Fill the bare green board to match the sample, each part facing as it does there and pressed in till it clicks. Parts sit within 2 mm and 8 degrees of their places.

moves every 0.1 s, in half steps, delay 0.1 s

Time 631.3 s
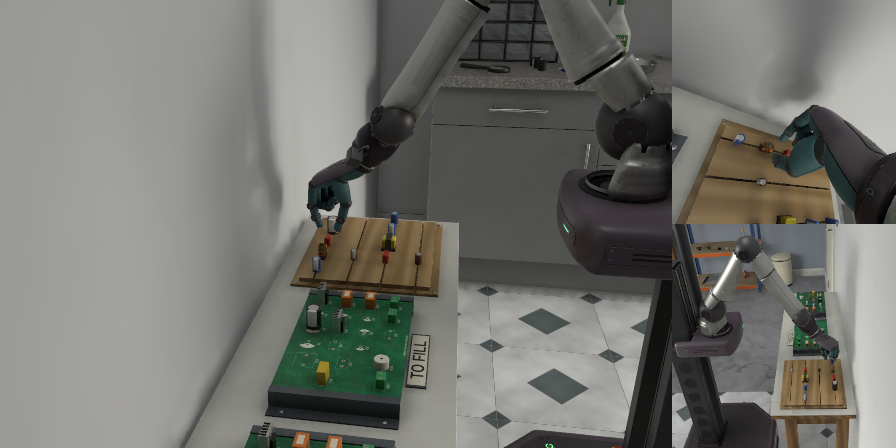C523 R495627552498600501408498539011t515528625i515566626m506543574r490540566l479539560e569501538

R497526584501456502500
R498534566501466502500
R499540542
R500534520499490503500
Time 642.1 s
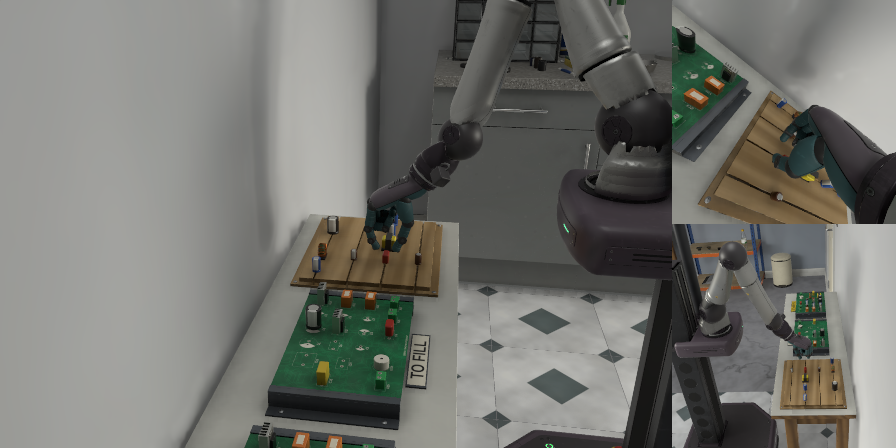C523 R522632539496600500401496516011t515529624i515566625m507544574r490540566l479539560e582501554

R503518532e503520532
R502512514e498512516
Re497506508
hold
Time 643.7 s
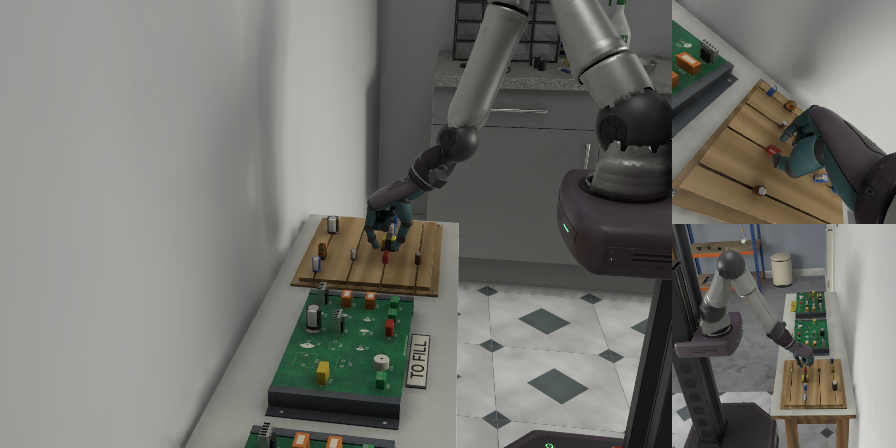C523 R522636546496600501401496516011t515529624i515566625m507544574r490540566l479539560e583505562

R502520499
R502514499t500504500i500497500
Rt500504500i500496500
hold
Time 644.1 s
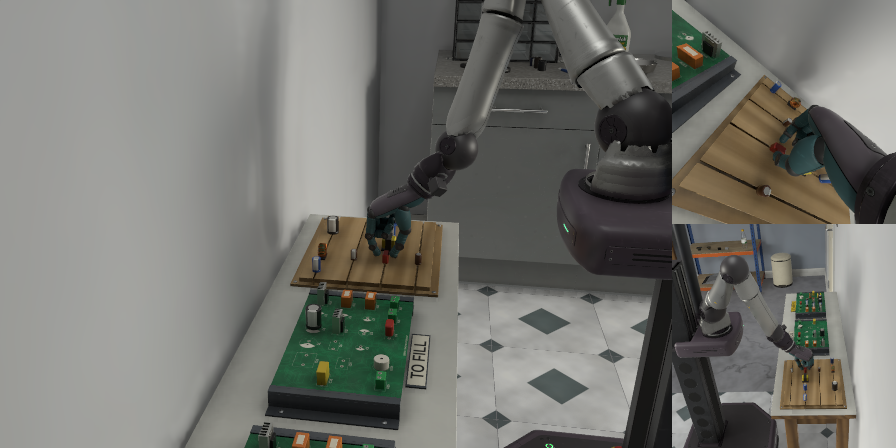C523 R522640546496600501401496515006t515532624i515563625m507544574r490540566l479539560e581509565

Rt500504500i500496500
Rt500504500i500496500
R502500499t500501500i500499500
Rt501506498i501494498m500500499r500500499l500500499
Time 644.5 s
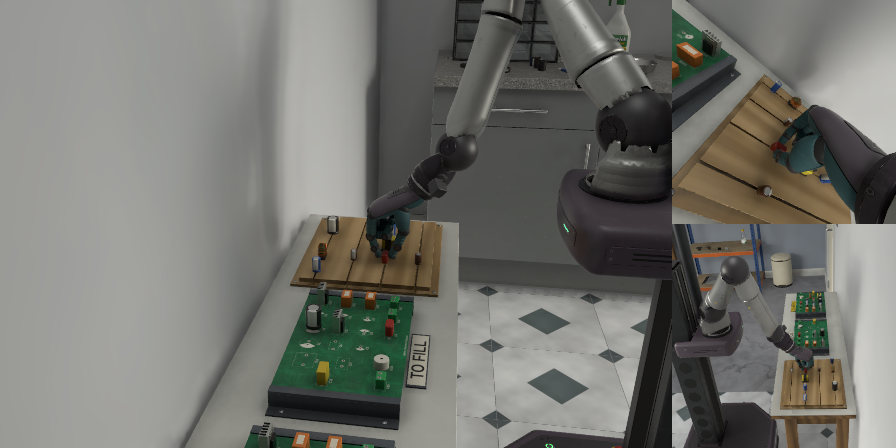C523 R522640546496600501401496515002t515535625i516560626m507544574r490540566l479539560e581509565

R502494499t501512496i502489496m500500497r500500497l500500497
R502480499t502515494i503486494
R502454499i502487495m500500497r500500497l501500497
R502422499t501515495i502486495m500500497r500500497
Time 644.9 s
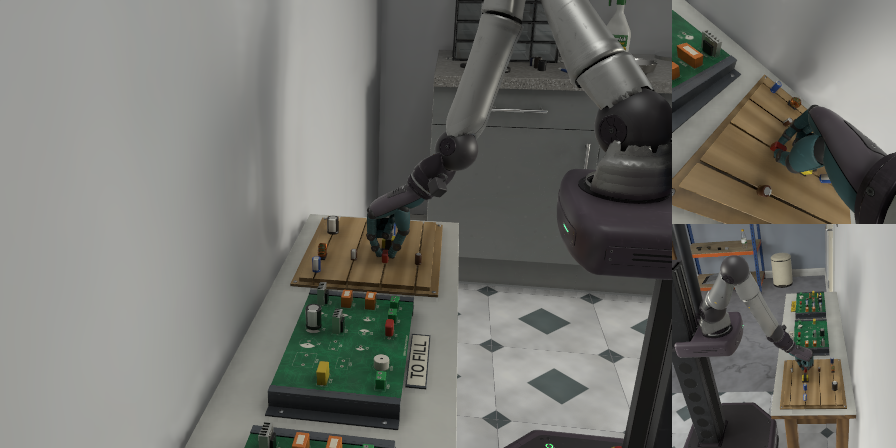C523 R522640546496600501401496515000t515536624i516558625m507544572r490540564l479539558e581508564

R495408478m500500497r500500497l501501498
R483414442m500500497r500500497l500500498
R470436402
R461462375t502515495m500500497r500501497l500500498e463464385
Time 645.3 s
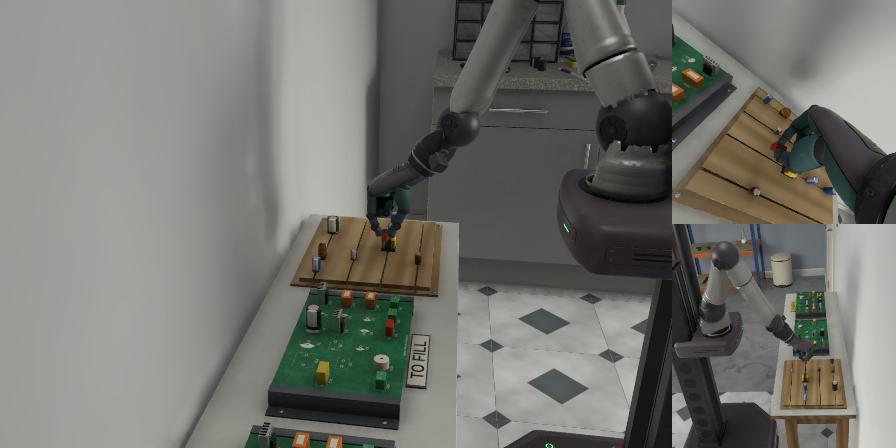C523 R522627543496600501401496516000t515537624i516558625m507544568r490540560l479540554e588497553

R458482363e449482391
R458492359m500500497l500501498e445494398
R458496359r500501498e446500401
R459498356e450506404
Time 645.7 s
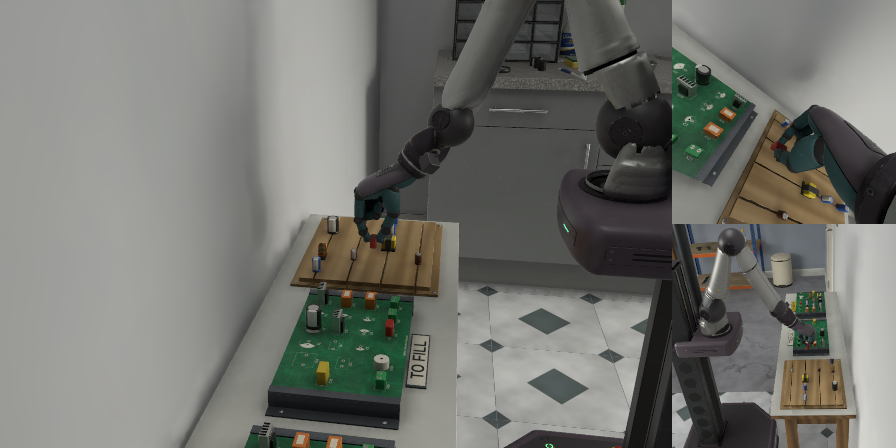C523 R515622523496600501401496515000t515537624i516558625m507544565r490541558l479540552e581493535

R459498356m500501499r499501499l500501499e452510410
R459498356e456516414
R458498359e457520421
R460500358e456526428
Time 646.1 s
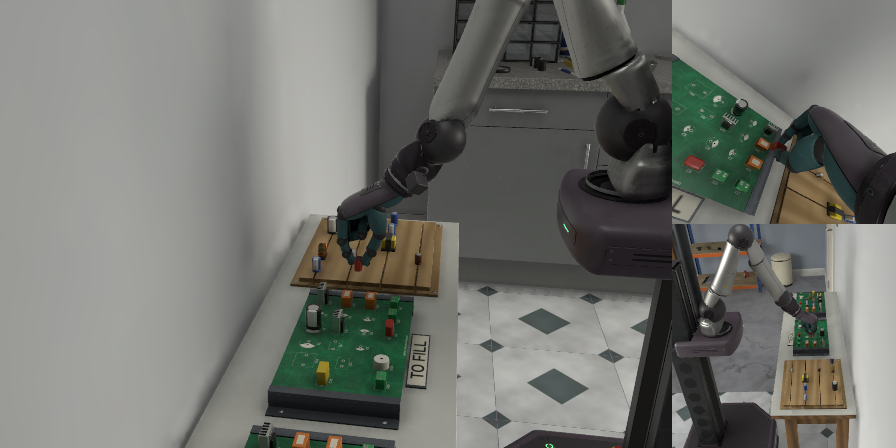C523 R507622500496600501401496515000t515537624i516558625m507545563r490542556l478541551e573494520

R461510364501500502500e448536435
R464528372
R472544401
R484552437
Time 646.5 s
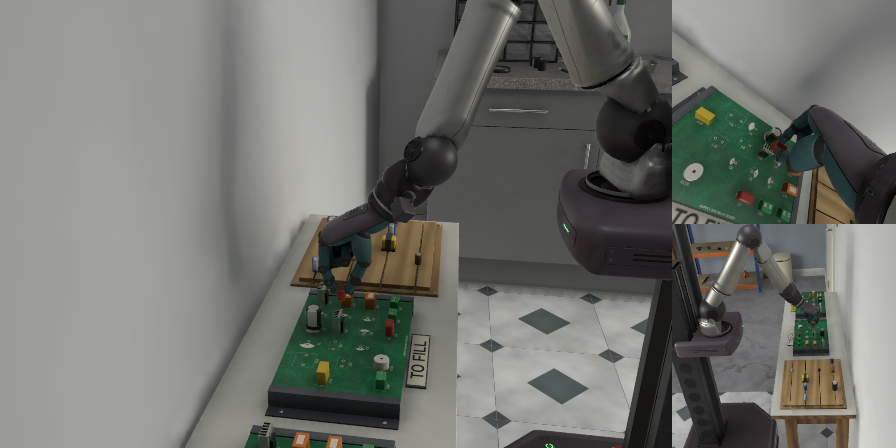C523 R501624478496600501401496515000t515537624i516558625m507545563r490542556l478542551e565499509

R494548472
R499538492
R501526497500500500500
R502518499
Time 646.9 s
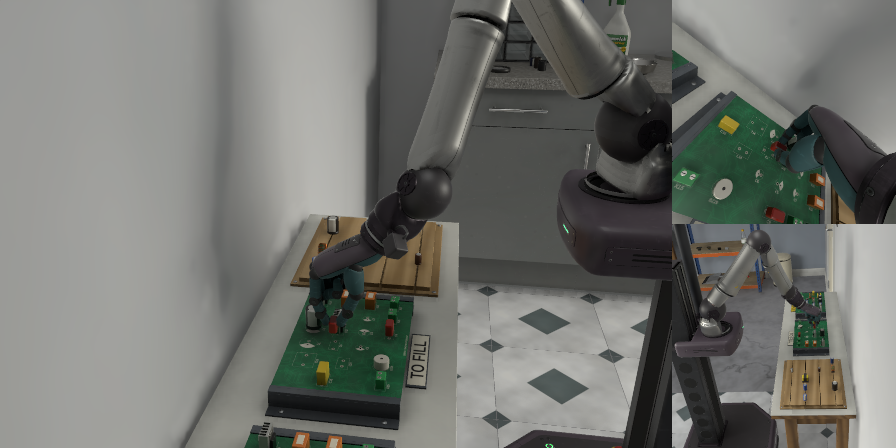C523 R498632470496600502401496515000t515537624i516558625m507545563r490542556l478542551e557506504

R503510501
R502506504
R501502502
hold
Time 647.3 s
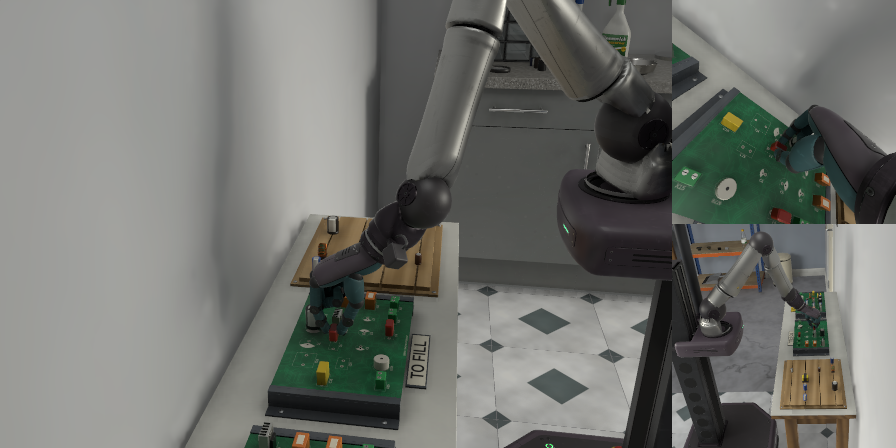C523 R498634470496600502401496515000t515537624i516558625m507545563r490542556l478542551e556508503

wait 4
R502498504
hold
hold
R503502503500502500500
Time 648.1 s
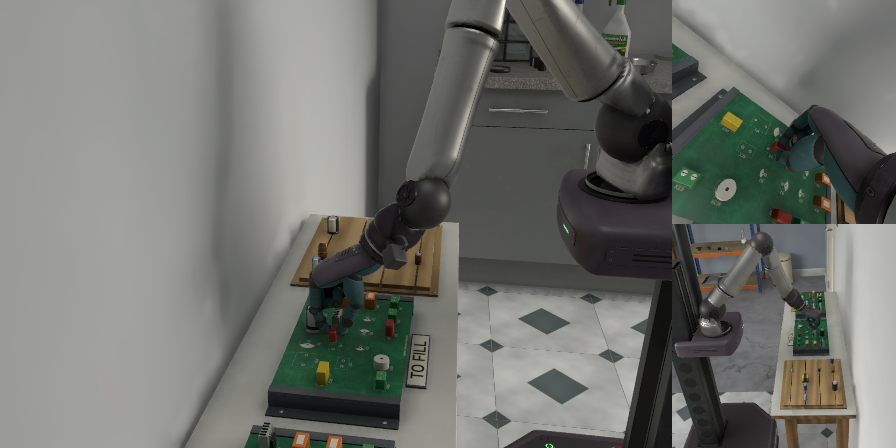C523 R498635470496600502401496515000t515537624i516558625m507545563r490542556l478542551e555508503

R504506505498504501500
R503508503
R503510503
R503510501t503515495r500501500
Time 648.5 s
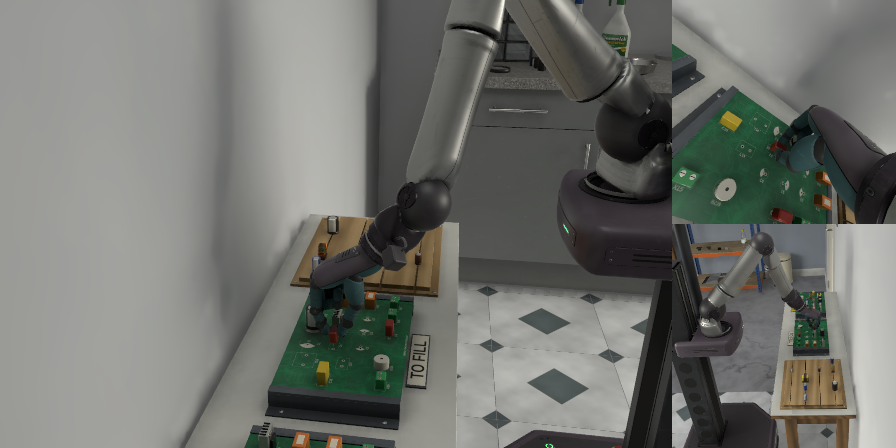C523 R498635470496600501402496517000t515537624i516558625m507545563r490542556l478542551e555509503

R503512501
R503510501
R503510501
hold
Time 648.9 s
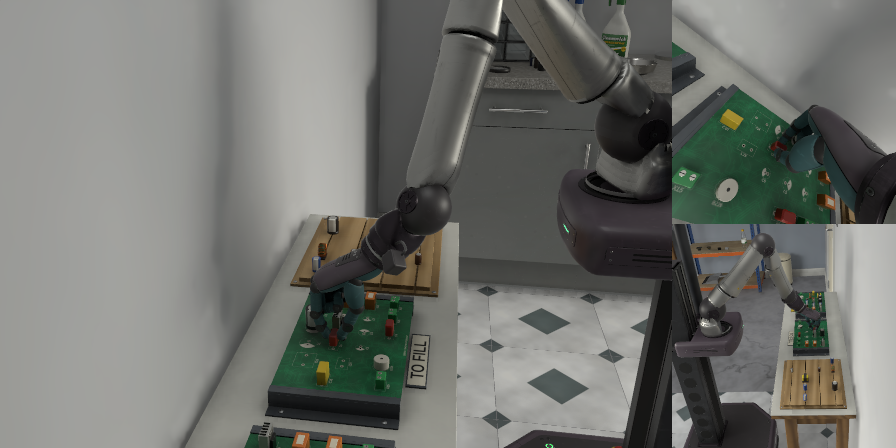C523 R498637470496600501402495517000t515537624i516558625m507545563r490543556l478542551e554510503

hold
hold
hold
hold
